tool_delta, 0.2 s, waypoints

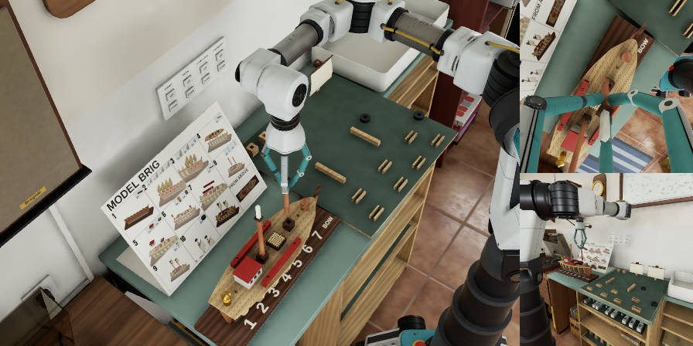R 3 1032 833, 0 100 -1, 82 0 -58, 5, tips 0 -10 198, 6 4 198, -8 4 198. Base. Camera 2112, -4 76 64, 100 6 0

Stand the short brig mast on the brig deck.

R486512502499499500502t500514495i483490492m519488491
